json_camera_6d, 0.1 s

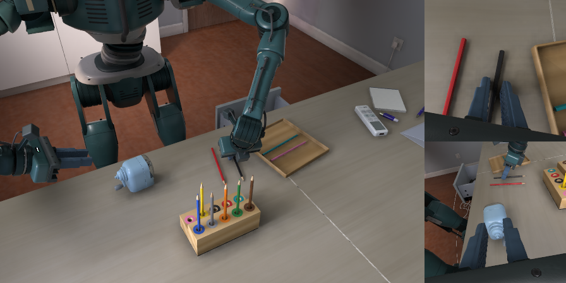R -300 38 862, 76 0 65, 54 56 -63, 22. L 66 41 1099, -10 34 93, 97 -16 17, 16. Base. Camera 762, 0 -76 -65
{"right": {"position": [-0.300, 0.038, 0.862], "rotation": [0.360, -0.832, -0.423, 0.541, 0.555, -0.631], "gripper": 0.022}, "left": {"position": [0.066, 0.041, 1.099], "rotation": [-0.204, -0.927, 0.316, 0.974, -0.158, 0.165], "gripper": 0.016}, "base": [0.000, 0.000, 0.000]}

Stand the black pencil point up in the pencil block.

{"right": {"position": [-0.300, 0.039, 0.862], "rotation": [0.360, -0.831, -0.425, 0.541, 0.557, -0.630], "gripper": 0.022}, "left": {"position": [0.067, 0.044, 1.101], "rotation": [-0.207, -0.924, 0.323, 0.973, -0.162, 0.162], "gripper": 0.000}, "base": [0.000, 0.000, 0.000]}
